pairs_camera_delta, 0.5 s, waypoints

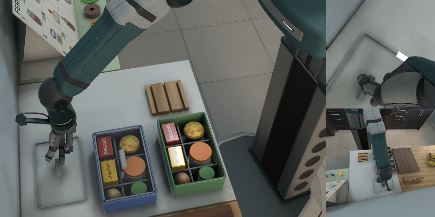R -254 139 1198, 0 97 25, 0 -25 97, 0, tips 57 55 111, 20 41 116, 6 37 69. Camera 1076, 0 -62 -78

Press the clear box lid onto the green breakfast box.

position x=+1 y=+17 z=+21 rotation rx=-0.1 ry=+0.0 rz=+0.0 thumb thumb_x=+0 thumb_y=+1 thumb_z=+0 index index_x=+0 index_y=+0 index_z=+1 middle middle_x=+0 middle_y=+0 middle_z=+0
